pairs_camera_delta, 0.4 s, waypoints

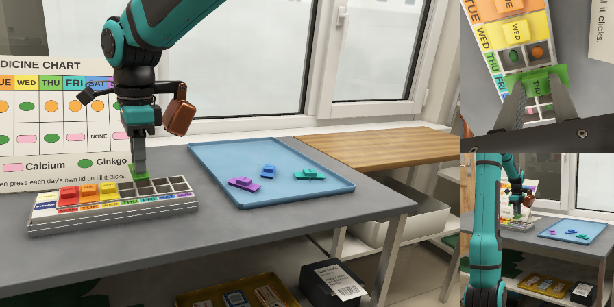R -179 20 647, -5 94 34, -40 -33 86, 29. Camera 331, 5 -94 -34

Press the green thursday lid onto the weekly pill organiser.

position x=-21 y=+24 z=-14 rotation rx=-0.4 ry=+1.0 rz=+0.7 grip=-9
